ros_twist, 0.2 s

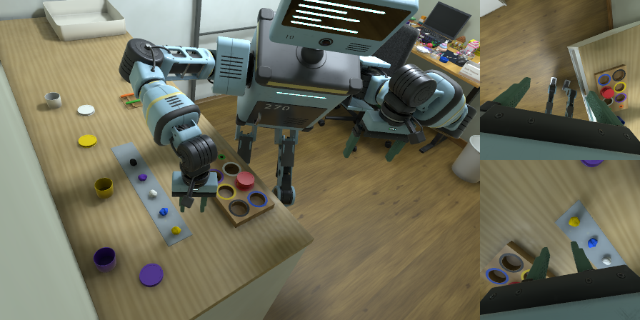R 541 -331 78, 0 0 -100, 7 -100 0, 42. L 487 112 282, 0 0 -100, 0 -100 0, 110. Base. Camera 1061 -338 791, -70 14 -70, 4 99 16

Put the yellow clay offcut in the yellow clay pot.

right_twist: {linear: {x: 0.121, y: -0.131, z: -0.034}, angular: {x: 0.02, y: 0.01, z: -0.04}}
right_gripper: {position: 0.042}
left_twist: {linear: {x: 0.000, y: 0.000, z: 0.000}, angular: {x: 0.00, y: 0.00, z: 0.00}}
left_gripper: {position: 0.110}
cmd_vel: {linear: {x: 0.000, y: 0.000}, angular: {z: 0.00}}
